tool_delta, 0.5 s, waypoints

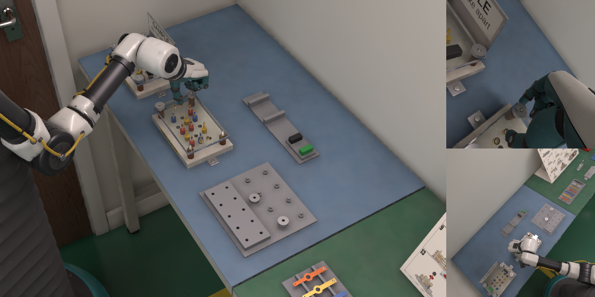R -97 1082 1175, 0 100 0, 56 0 83, 24, tips 15 23 124, 14 81 126, 6 44 75, -10 40 66, -21 39 60. Base. Camera 1145, 0 74 68, 100 1 0

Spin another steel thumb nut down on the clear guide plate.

R490497500500499501484t500500500i500487499m500500500r500500500l500500500 B500500500
